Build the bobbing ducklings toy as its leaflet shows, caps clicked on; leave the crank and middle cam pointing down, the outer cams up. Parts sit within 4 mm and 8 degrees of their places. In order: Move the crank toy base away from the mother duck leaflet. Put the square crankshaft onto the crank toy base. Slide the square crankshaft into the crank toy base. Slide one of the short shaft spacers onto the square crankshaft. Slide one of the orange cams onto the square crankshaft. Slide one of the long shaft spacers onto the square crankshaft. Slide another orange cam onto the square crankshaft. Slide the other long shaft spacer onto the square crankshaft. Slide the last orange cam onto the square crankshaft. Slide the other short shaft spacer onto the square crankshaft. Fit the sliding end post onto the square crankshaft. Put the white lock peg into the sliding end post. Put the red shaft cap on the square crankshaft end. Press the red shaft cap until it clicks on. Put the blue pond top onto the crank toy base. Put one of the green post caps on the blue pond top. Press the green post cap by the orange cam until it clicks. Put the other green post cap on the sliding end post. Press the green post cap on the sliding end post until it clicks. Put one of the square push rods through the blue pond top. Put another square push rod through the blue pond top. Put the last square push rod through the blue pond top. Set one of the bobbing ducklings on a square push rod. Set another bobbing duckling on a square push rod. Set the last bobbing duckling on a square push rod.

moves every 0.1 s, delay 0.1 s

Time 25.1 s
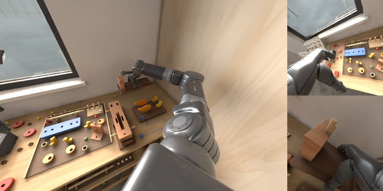C540 R480609409500600500456500590096t516484621i521614619m504613622r488613618l472604603e561563351 L401558291500600500583500444096t515512623i521394624m504394625r487393622l472396602e391546213 E444539

R477456462
R477458461t495529503r501490503
R477457461
R478460463
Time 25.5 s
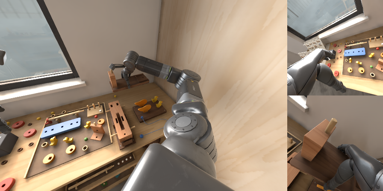C540 R471592394500600500456500590096t515484621i521615619m504614622r488613618l472604603e556563353 L401558291500600500583500444096t515512623i521394624m504394625r487393622l472396602e391546213 E444539

R480463466500499499500
R484470473
R489478481
R495487490
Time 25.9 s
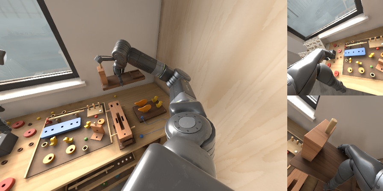C540 R463578381501600501456500590096t515484621i522614619m504614622r488613618l472604603e544564356 L401558291500600500583500444096t515512623i521394624m504394625r487393622l472396602e392546213 E444539

R498493495t495528503r501489503
hold
hold
hold
